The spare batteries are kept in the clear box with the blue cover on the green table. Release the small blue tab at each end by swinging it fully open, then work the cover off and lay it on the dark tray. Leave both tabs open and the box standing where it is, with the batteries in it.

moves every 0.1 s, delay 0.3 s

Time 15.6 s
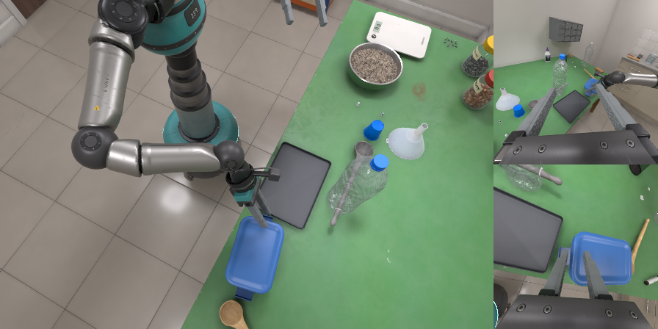C567 R516704294540582459472469409031e427643319 L537633394517529406408471475080e532657504

R501506499500500500496
R502510499500500500489
R501509500
R500505500
hold
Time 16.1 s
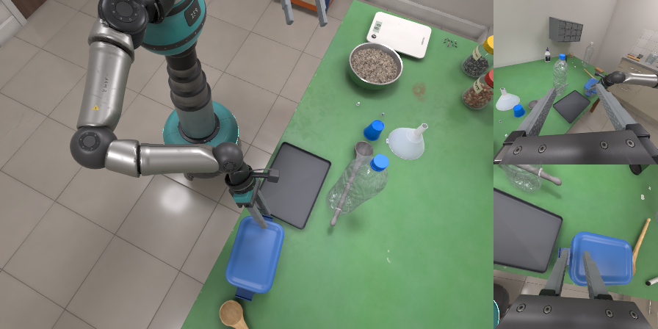C567 R516705294540582459472469409027e426643319 L537633394517529406408471475080e532657504

hold
R500500500500500500481
hold
hold
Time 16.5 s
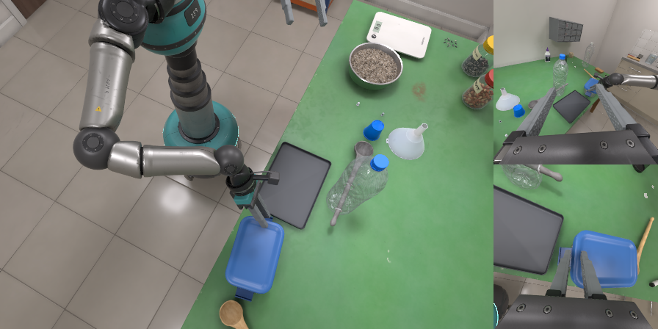C567 R516708294540582460472469409020e427644319 L537633394517529406408471475080e532657504

hold
hold
hold
R500498500
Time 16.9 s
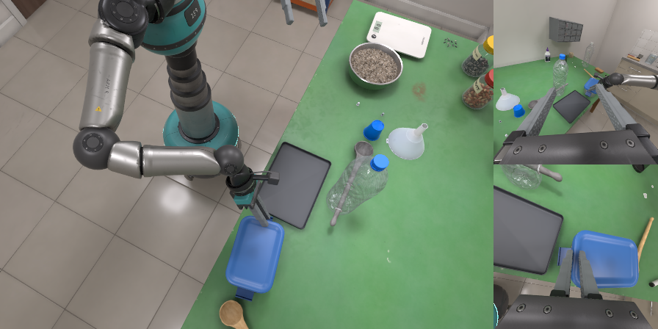C567 R516707294540582459472469409012e427644319 L537633394517529406408471475080e532657504

R500496500
R500492499
R500490499
R501487500
